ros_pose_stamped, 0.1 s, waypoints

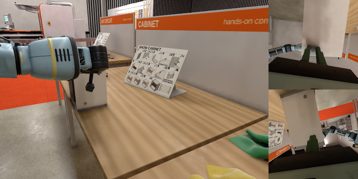R 588 -274 975, 1 93 -36, -100 1 1, 0. L 589 19 978, 4 -94 -34, 99 0 13, 20. Base. Camera 434 -996 1139, 45 83 -33, 88 -47 1
right_pose: {position: {x: 0.5876, y: -0.2744, z: 0.9750}, orientation: {x: -0.579, y: 0.587, z: 0.401, w: 0.400}}
right_gripper: {position: 0.0000}
left_pose: {position: {x: 0.5886, y: 0.0194, z: 0.9784}, orientation: {x: 0.606, y: 0.549, z: -0.367, w: 0.443}}
left_gripper: {position: 0.0196}
base: {forward: 0.0000, left: 0.0000, turn_left: 0.000}

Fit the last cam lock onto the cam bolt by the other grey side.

right_pose: {position: {x: 0.5879, y: -0.2741, z: 0.9754}, orientation: {x: -0.581, y: 0.583, z: 0.399, w: 0.405}}
left_pose: {position: {x: 0.5897, y: 0.0279, z: 0.9763}, orientation: {x: 0.606, y: 0.549, z: -0.367, w: 0.444}}
base: {forward: 0.0002, left: 0.0002, turn_left: 0.000}
